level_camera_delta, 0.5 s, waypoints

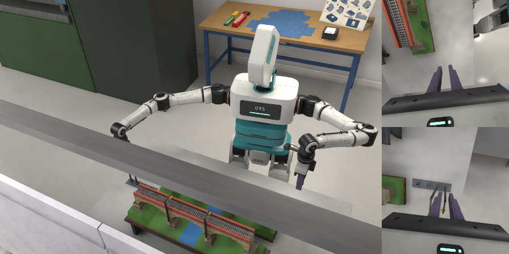R -442 1318 1259, -1 100 -2, -88 0 48, 21. L 399 1221 997, 0 100 0, 48 0 88, 21. Base. Camera 1444, -5 64 76, 100 8 0

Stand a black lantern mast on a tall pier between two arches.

R500500500500500500496 L500500500500500500500 B500500500
